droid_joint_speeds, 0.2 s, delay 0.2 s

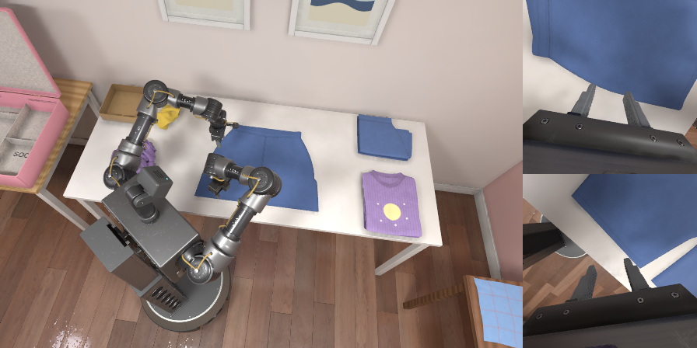R joints 117 -1 -100 118 -68 19 -67, 375 0 940, 0 -1 -100, 99 11 0, 50. L joints 117 24 -118 95 -70 21 -80, 566 216 940, 3 -1 -100, -85 -53 -2, 50. Torso joints 643. Base. Camera -18 -566 2344, 37 31 -88, 70 -72 4

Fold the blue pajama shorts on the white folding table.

[-0.08, -0.13, 0.01, -0.07, -0.02, -0.10, 0.52, 0.55, -0.12, -0.06, 0.01, -0.27, -0.02, -0.11, 0.46, 0.54, 0.000, 0.000, 0.000, 0.00]
